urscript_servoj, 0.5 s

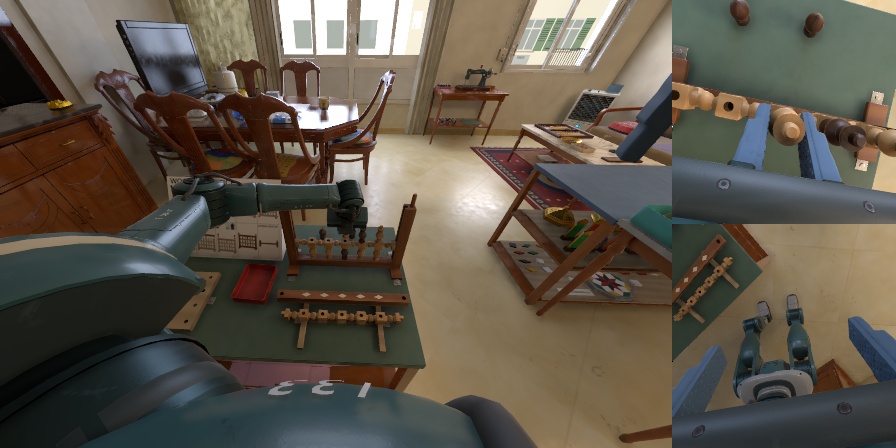R joints 152 27 -121 89 -38 97 -131, 394 -138 590, 0 0 -100, 0 -100 0, 110. L joints 69 45 -83 88 -129 76 -103, 573 290 181, 36 21 -91, 48 -88 -1, 25. Torso joints 485. Base. Head 31 41. Camera 102 44 662, 65 39 -65, 52 -86 0
servoj([2.6569, 0.4722, -2.1122, 1.5526, -0.6582, 1.6896, -2.2783]) # right
rq_move(0) # right
servoj([1.2059, 0.7845, -1.4514, 1.5350, -2.2530, 1.3185, -1.8000]) # left
rq_move(196) # left
set_torso([0.485])
set_base([0.000, 0.000, 0.0000])
set_head([0.5410, 0.7074])

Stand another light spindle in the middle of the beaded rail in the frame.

servoj([1.2010, 0.7881, -1.4517, 1.5225, -2.2515, 1.2973, -1.8196]) # left
rq_move(220) # left
set_base([0.000, 0.000, 0.0001])
